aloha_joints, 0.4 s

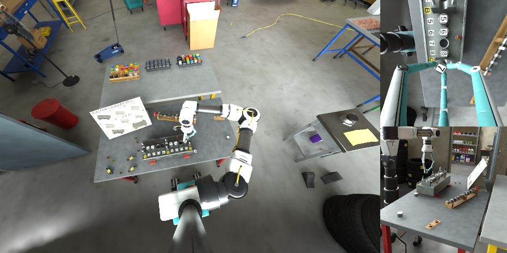R joints 89 41 -89 112 -91 91 -75, 421 -88 231, 0 0 -100, 83 -56 0, 25, tips 0 -28 199, 12 7 199, -12 8 199. Torso joints 438. Base. Camera 44 -23 1143, 45 -10 -89, -23 -97 0
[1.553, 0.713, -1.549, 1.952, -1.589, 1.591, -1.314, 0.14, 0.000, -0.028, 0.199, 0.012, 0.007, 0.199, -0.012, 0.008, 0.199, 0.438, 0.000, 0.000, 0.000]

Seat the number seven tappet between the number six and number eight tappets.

[1.478, 0.549, -1.612, 1.836, -1.680, 1.505, -1.779, 0.06, 0.000, -0.010, 0.194, -0.009, -0.006, 0.190, 0.008, -0.007, 0.190, 0.437, 0.000, 0.000, 0.000]
